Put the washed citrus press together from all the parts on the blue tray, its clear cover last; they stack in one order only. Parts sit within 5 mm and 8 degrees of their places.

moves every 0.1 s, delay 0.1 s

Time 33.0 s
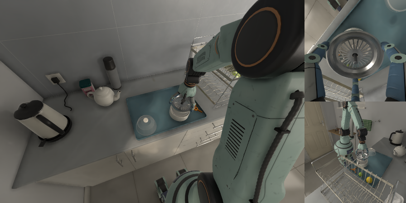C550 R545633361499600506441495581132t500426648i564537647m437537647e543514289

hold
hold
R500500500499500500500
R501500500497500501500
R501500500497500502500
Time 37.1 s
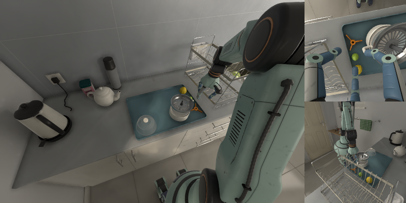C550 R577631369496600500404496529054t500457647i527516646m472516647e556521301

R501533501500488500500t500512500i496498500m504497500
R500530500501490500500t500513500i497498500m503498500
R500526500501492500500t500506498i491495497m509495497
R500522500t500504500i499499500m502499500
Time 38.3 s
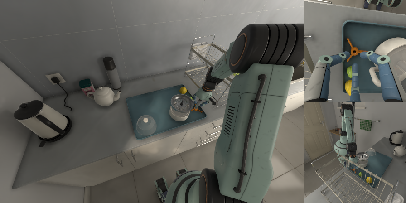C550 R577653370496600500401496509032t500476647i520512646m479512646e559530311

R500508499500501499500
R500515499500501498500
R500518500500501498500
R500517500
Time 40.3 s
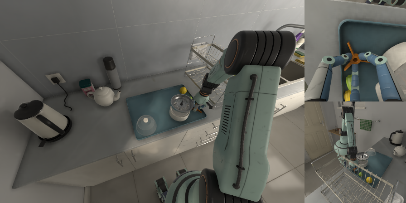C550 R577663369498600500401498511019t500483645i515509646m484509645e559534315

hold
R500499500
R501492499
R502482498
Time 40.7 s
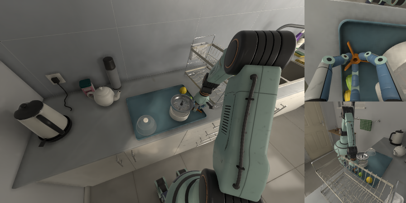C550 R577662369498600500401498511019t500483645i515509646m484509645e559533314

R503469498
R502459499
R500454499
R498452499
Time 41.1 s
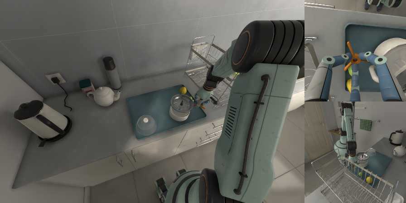C550 R578645369498600500401498511019t500483645i515509646m484509645e557525306

R493451498
R487453496499500500500
R476460493
R466470491
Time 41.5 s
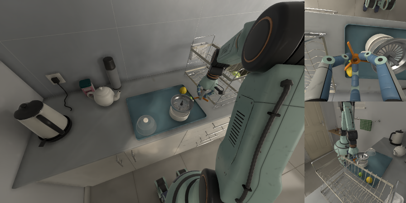C550 R572625367498600500401498511019t500483645i515509646m484509645e552517295

R457485490
R454499490
R459507490
R466510491
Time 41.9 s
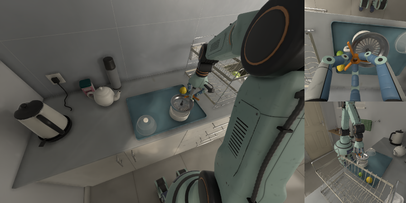C550 R554623362499600500401499511019t500483645i515509646m484509645e546514289

R475509494
R484506496
R493503498
hold
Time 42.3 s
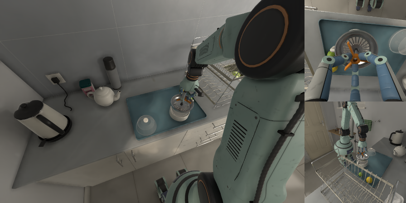C550 R546626361498600499401498511019t500483645i515509646m484509645e544514288

Ri477485484m525487484
hold
R500501500
R499504502
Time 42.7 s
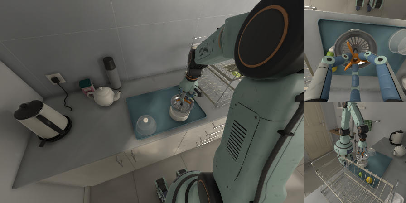C550 R546626361498600499401498511019t500483645i515509646m484509645e544514288

R498507503499500500500
R499510502
R500512500
R500515500
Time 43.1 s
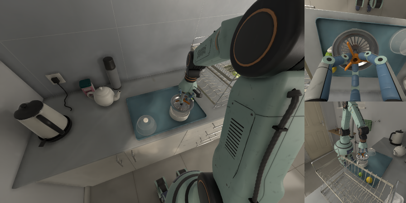C550 R545630361498600498401498511019t500483645i515508646m484509645e544515291

R500516500
R500515500
R500511500
R500506500
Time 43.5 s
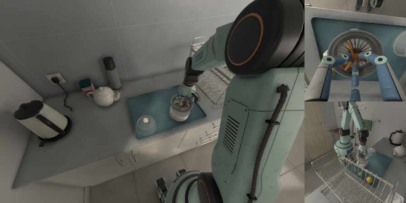C550 R545636361498600498401498511019t500483645i516508646m484509645e544517294

hold
hold
R500500500
hold
hold
hold
R500500500
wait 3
Rt500514493i483489490m518490490
Rt500504499i495497498m506497498
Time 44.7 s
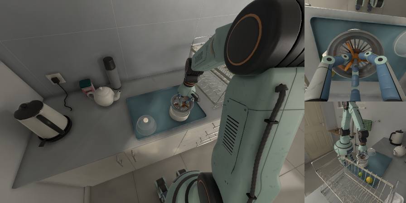C550 R545636361498600499401498511019t500483645i516508646m485509645e544517295

Rt500499500i501501500m499501500
Rt500497500i503501500m497502500
hold
hold
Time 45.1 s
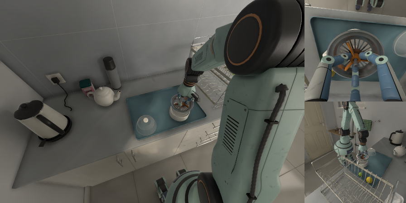C550 R545636361498600499401498511024t500481646i518510646m483510646e544517295

R500498500t500499500i501501500
R500490500t500498500m499500500
R501482501502501500500t500497501m499500501
R504475503509502499500i501501501
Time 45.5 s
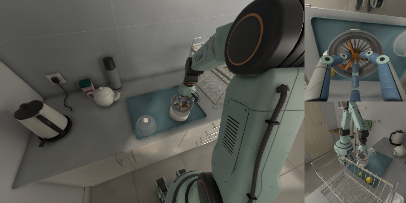C550 R545634361498600499401498511027t500479646i519510646m481511646e544517294

R507474505516504499500m499501501
R511478510522506499500
R515486515525508499500
R519495521524511499500
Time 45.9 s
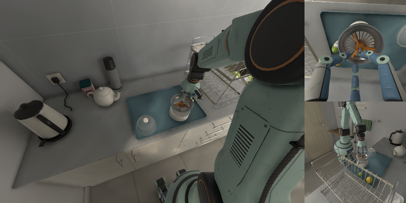C550 R549623366500597525402496517030t500477647i520511647m480512647e544510279

R523502526521513499500
R528513533514516501500
R530522536505518505500
R526528533493516507500
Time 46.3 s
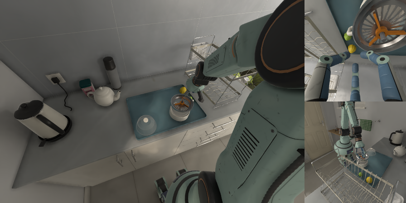C550 R558624377507588547406490533030t500477647i520511647m480512647e545511282

R521529526482513507500t500493500i506504500m494503500
R515528520477511507500t500492500i507504500m493504500
R511526515477509506500
R509526512479507506500
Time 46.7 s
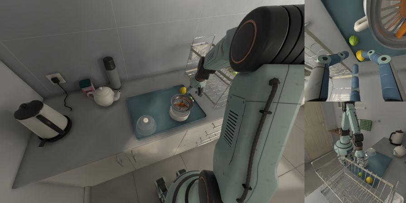C550 R568638388505598522418492556042t500470647i525514647m475515647e552527308

R507525509482505505500
R504521506489502502500
R502516503496501501500
R500508501
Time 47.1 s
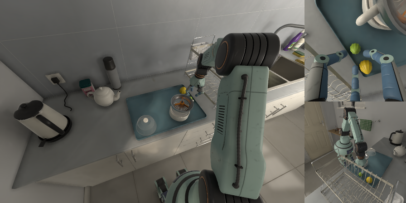C550 R571648391500600499421500562046t500469647i527515647m473516647e555538319

hold
R500500500
hold
R500502500
R500510500
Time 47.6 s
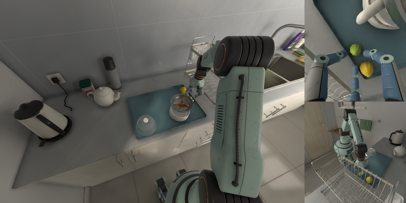C550 R571649391499600500422500562046t500469647i527515647m473516647e556539320

R499517501
R499520501
R500519500
R500514500
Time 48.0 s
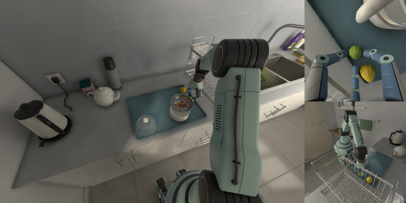C550 R571656391499600500422500562046t500469647i527515647m473516647e556542322

R500509500
R500505500
hold
hold
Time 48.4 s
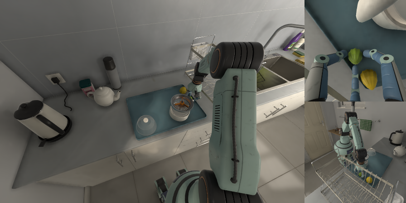C550 R571660391499600500422500562046t500469647i527515647m473516647e556544324

Rt500507500i493496500m507496500
Rt500502499i497498499m503498499
Rt500506498i492496497m507495497
Rt500505500i495497500m505497500
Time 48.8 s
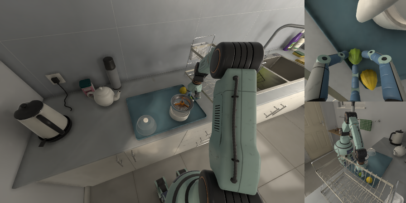C550 R571660391499600500422500562036t500473646i522513646m478513646e556544324

Rt500503501i497498501m503498501
Rt500503501i498499501m502499501
Rt500501499i497499498m502499498
Rt500505497i493496496m507496496
Rt500507496i489494494m510494494
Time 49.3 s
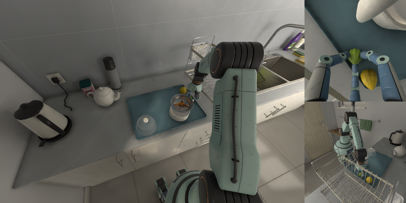C550 R571660391499600500422500562030t500476647i520511647m480511646e556544324

Rm510494496
Ri491495496m509495496
hold
hold
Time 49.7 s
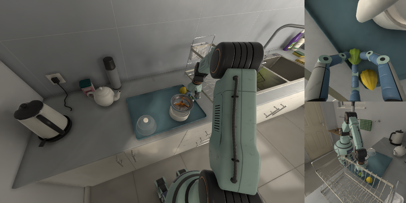C550 R571660391499600500422500562028t500477645i519511645m481511645e556544324

R500490500
R500477500500499499500
R498464497500498499500
R494455493500497500500
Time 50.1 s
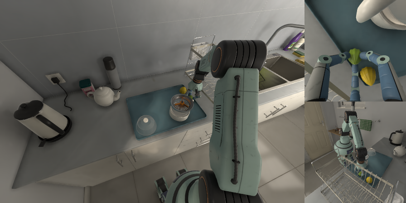C550 R571654391500600500421500561028t500477645i519511645m481511645e555539320

R490451488500496500500
R486451482500495500500
R480456476499494500500
R475460471499494501500
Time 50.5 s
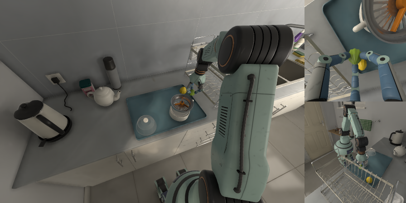C550 R567635386500600501418500557028t500477645i519511645m481511645e552529311

R471469466499494501500
R469478462500494500500
R469490463500495500500
R472499467499497500500
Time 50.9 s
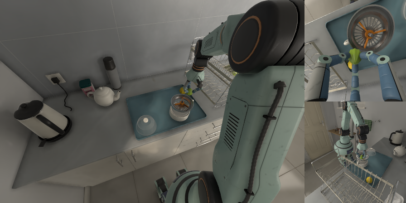C550 R555621372500600501413500549028t500477645i519511645m481511645e546517295

R480505477
R488507486
R495505493
hold
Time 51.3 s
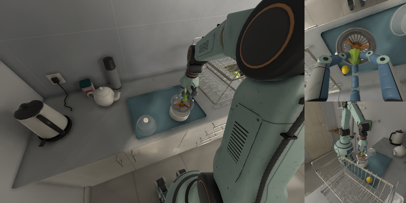C550 R545622361500600500412500547028t500477645i519511645m481511645e543513287

hold
hold
R500503501
R499507502500499501500
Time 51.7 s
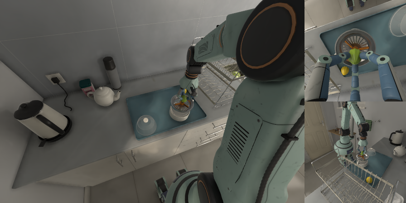C550 R545623361500600500412500547028t500477645i519511645m481511645e543513287

R499508502
R500508501500500500500
R501510500
R500511500
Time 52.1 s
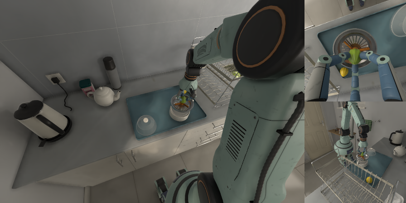C550 R545627361500600500411500546028t500477645i519511645m481511645e543514289

R500510500
R500508500
hold
hold
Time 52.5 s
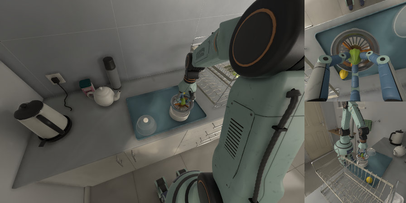C550 R545630361500600500411500546028t500477645i519511645m481511645e543515291

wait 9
Ri492494496
hold
hold
hold
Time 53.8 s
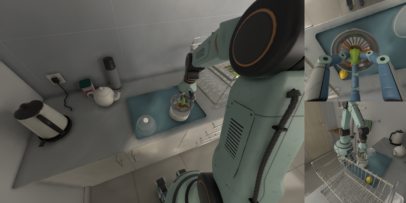C550 R545630361500600500411500546028t500477645i519510645m481511645e543515291

hold
hold
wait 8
Ri491496496m508494496
hold
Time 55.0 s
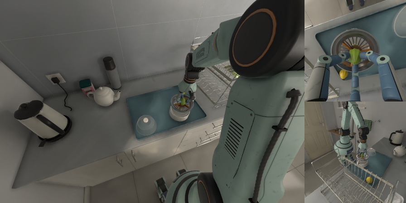C550 R545630361500600500411500546028t500477645i519510645m482511645e543515291

hold
R500500500
hold
hold
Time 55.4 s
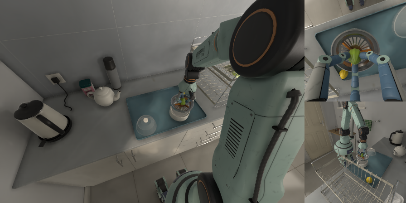C550 R545630361500600500411500546028t500477645i519510645m481510645e543515291

hold
Rt500504499i495497498m505497498
Rt500501500i499499500m501499500
Rt500498500i502501500m499501500
Rt500496500i503502500m497502500
Rt500495500i504502500m496502500
Ri503502500
Ri504502500m496502500
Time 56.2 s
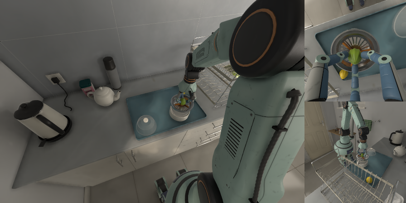C550 R545630361500600500411500546037t500472646i522512645m478512645e543515291

Rt500498501i503502501m497502501
R500497500t500490501i510506501m490506501
R500489501t500490501i510506501m490506501
R502482505503501500500
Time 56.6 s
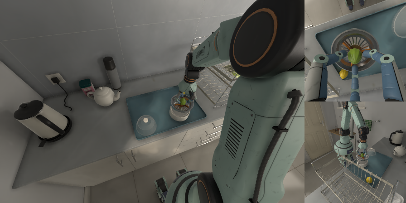C550 R545628361500600500411500546055t500463647i531517646m469517646e543515290

R505482514510502500500t500497500m496503500
R507487522517503499500
R509497526522504499500
R510504529525504499500
